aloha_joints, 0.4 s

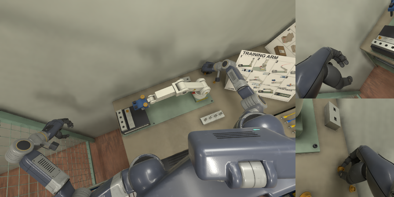R joints 55 53 -67 45 81 -50 -78, 603 -411 19, 18 -18 -97, 70 71 0, 2, tips 16 34 124, 16 59 125, 6 44 64, -10 42 57, -22 41 52. L joints 90 87 -60 66 103 -92 -46, 404 559 360, 0 -1 -100, -91 42 0, 34, tips 15 -22 124, 24 -71 125, 6 -71 125, -10 -40 66, -21 -39 60. Torso joints 598. Base. Camera 96 128 1065, 41 -2 -91, -33 -94 -13
[1.574, 1.515, -1.040, 1.152, 1.794, -1.601, -0.811, 0.35, 0.015, -0.022, 0.124, 0.024, -0.071, 0.125, 0.006, -0.071, 0.125, -0.010, -0.040, 0.066, -0.021, -0.039, 0.060, 0.952, 0.929, -1.167, 0.781, 1.407, -0.879, -1.365, 0.02, 0.016, 0.034, 0.124, 0.016, 0.059, 0.125, 0.006, 0.044, 0.064, -0.010, 0.042, 0.057, -0.022, 0.041, 0.052, 0.598, 0.000, 0.000, 0.000]

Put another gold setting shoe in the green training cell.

[1.574, 1.514, -1.040, 1.152, 1.794, -1.601, -0.811, 0.35, 0.015, -0.022, 0.124, 0.024, -0.071, 0.125, 0.006, -0.071, 0.125, -0.010, -0.040, 0.066, -0.021, -0.039, 0.060, 0.959, 0.931, -1.171, 0.802, 1.398, -0.885, -1.345, 0.00, 0.016, 0.045, 0.121, 0.018, 0.049, 0.122, 0.006, 0.045, 0.062, -0.010, 0.043, 0.056, -0.022, 0.042, 0.051, 0.598, 0.000, 0.000, 0.000]
